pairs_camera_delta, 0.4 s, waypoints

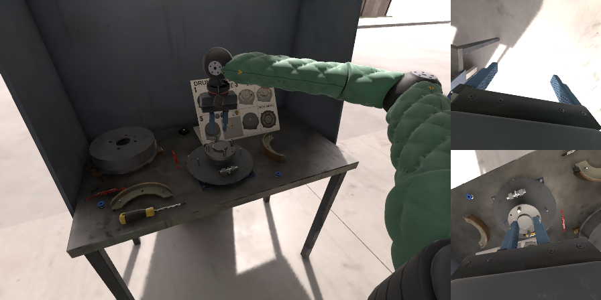R -22 -75 734, -1 81 59, -96 15 -22, 30. L -701 202 242, 0 81 59, -88 28 -39, 110. Base. Head -29 36. Camera 1406, 0 -81 -59

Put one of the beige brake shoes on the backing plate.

R: position x=+114 y=-3 z=+109 rotation rx=+0.4 ry=+4.5 rz=+3.0 | L: position x=+0 y=+0 z=+0 rotation rx=+0.0 ry=+0.0 rz=+0.1 | base forward=+0 left=+0 turn_left=+0.0 | head pan=+0.1 tilt=+0.0
